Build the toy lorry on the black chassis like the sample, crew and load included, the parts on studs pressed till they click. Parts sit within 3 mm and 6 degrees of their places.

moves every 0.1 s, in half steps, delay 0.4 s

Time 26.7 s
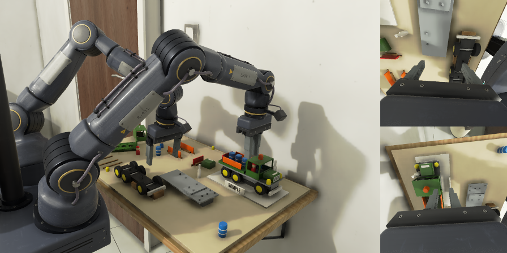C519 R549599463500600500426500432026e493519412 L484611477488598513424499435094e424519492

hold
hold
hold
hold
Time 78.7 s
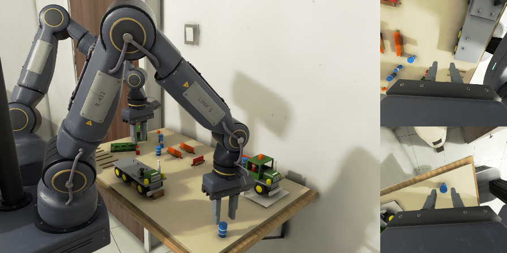C519 R524619411500600501411500454036e472504391 L453610518500600500430500428030e389506515

L495512511
L496504502500500500500
hold
hold
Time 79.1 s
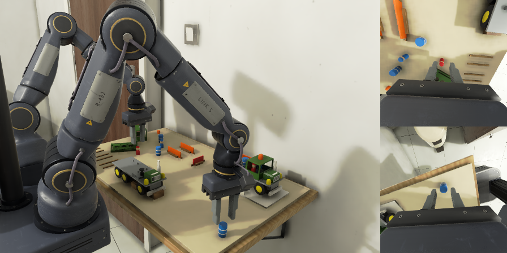C519 R524619411500600500411500454036e472504391 L449619534500600500426500432030e389510523

hold
hold
L498498499
L501498498
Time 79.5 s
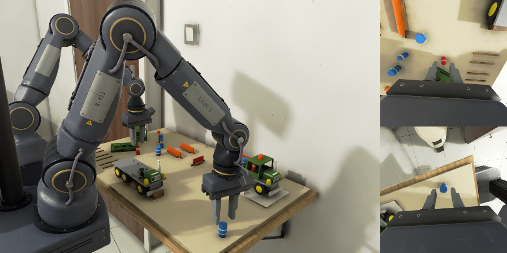C519 R524619411500600500411500454036e472504391 L449619534500600500426500432030e390510523

hold
L498498499
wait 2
L497510501
L497520501
L497536501
L498546499
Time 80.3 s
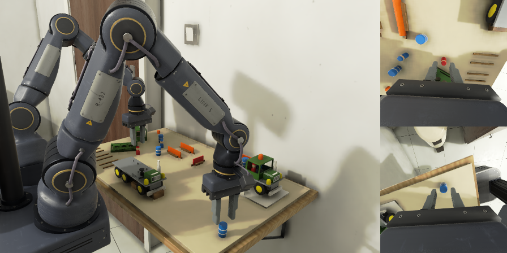C519 R524619411500600500411500454036e472504391 L449619534500600500426500432030e390510523

L498542499
L498528499500502500470
L498512499
hold
